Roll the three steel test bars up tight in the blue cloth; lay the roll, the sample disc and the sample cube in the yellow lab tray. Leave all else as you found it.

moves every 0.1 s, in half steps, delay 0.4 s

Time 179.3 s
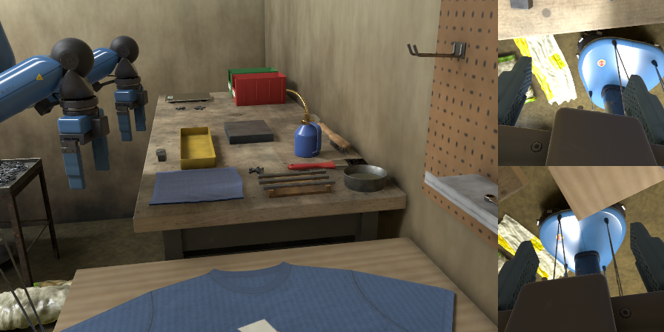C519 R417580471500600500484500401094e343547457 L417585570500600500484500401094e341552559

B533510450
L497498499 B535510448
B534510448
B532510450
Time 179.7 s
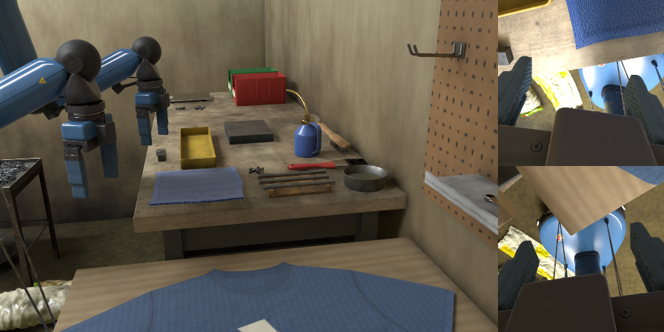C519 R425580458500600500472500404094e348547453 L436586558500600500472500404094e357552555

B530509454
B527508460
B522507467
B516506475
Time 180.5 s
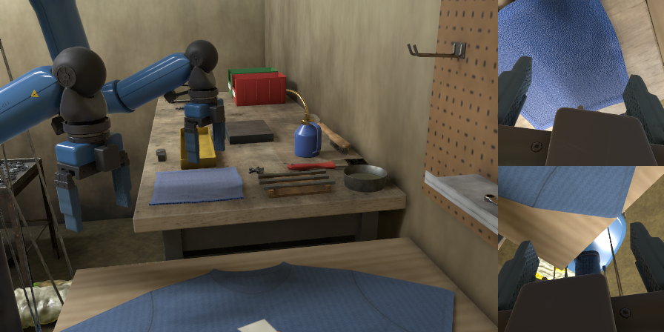C519 R435580427500600500447500415094e360547443 L472586519500600500447500415094e396552538

hold
hold
hold
R504502496499494494460 L515504504498496496460
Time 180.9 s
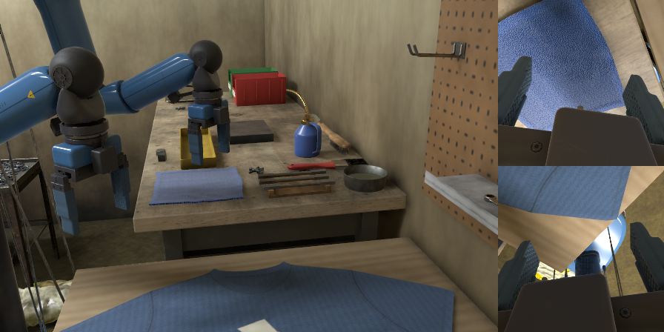C519 R435580425500600500446500416094e361547442 L473586517500600500446500416094e400552536

R507502492497486490460 L530506510499488494460
R508504489497476495460 L547508521499480498460
R508506485498468501500 L564512530500472504460
R511508481501464506500 L579516532500468504460
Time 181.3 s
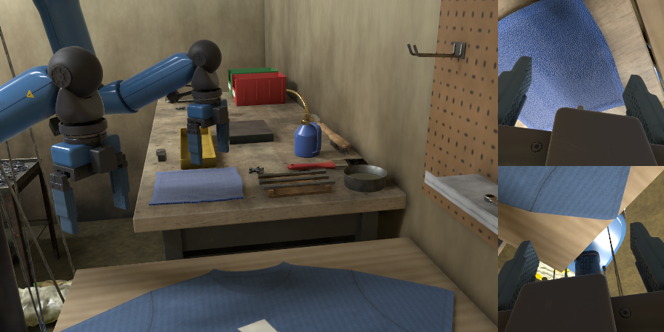C519 R435580425501600500446500416094e360547442 L474586517500600500446500416094e400552536

R512510480502464508460 L586518533501466502467
R514510479501464506500 L586518533500466500500
R512510480501462502500 L584516534502466499500
R511508481500462500500 L582514535502466499500
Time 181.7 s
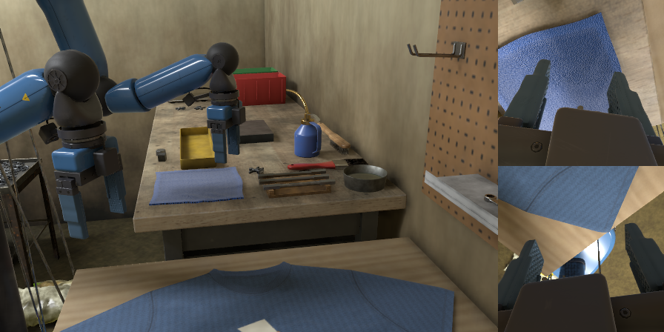C519 R436581422503600499464500407077e360547441 L485588522500600500461500408052e407551536

R509508482500464500500 L580514534499468498500
R509508482500464500500 L579514532499468498500
R513508482500462500500 L575514529502470499500
R515508481500462500500 L556510523502476499500
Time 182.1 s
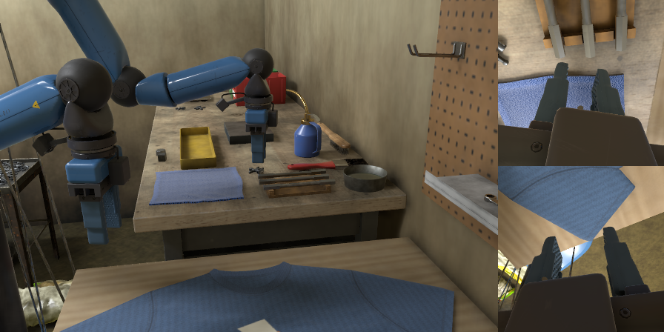C519 R440584418500600501492501400044e365545439 L505592530499600500487500401027e424545536

R512510480500464500500 L536506513499486498500
R510508479502464499500 L516502505499494498500
R508506480502462499500 L504498503
R509508482500462500500
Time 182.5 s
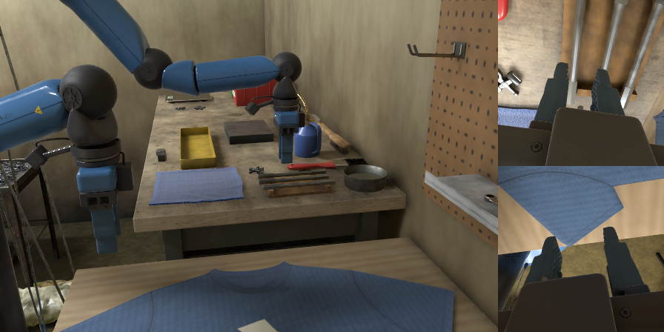C519 R442586414499600501521501402044e367543437 L521596537499600500510500400027e440535538

R511508481500464500500
R512508480500464500500
R512510480500462500500
R512508480499462498500
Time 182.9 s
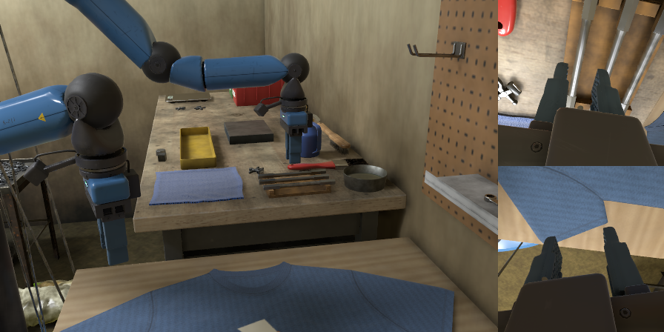C519 R445588409499600502548502412044e370541434 L524596538500600500514500401027e445532539

R512508483500466500500
R507506487500474500500
R504502491500484500500
R502502495500492500500
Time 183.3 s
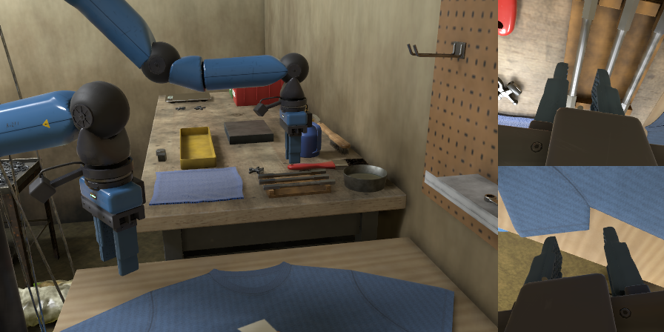C519 R447590405498600501571502429044e373539432 L524596538500600500514500401027e444532539

hold
hold
hold
R498498501
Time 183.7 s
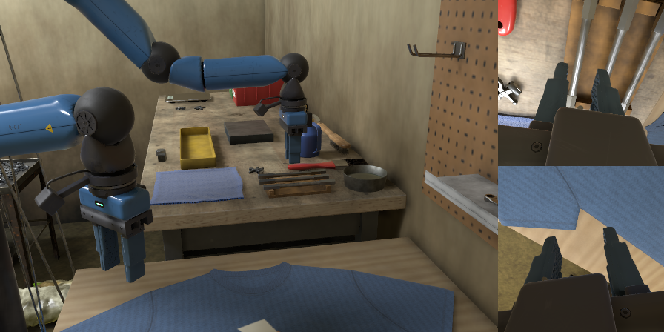C519 R449591402498600501582502442044e376537431 L524596538500600500514500401027e444532539

hold
hold
L498498501
hold
hold
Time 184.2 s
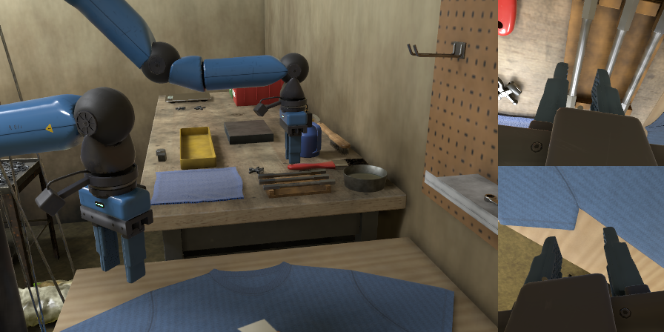C519 R449591402498600501582502443044e376537430 L524596538500600500514500401027e444532539

hold
L498520501
L498538501500498500500
L498546501
L498542501500498500473
L498528501
L500510500
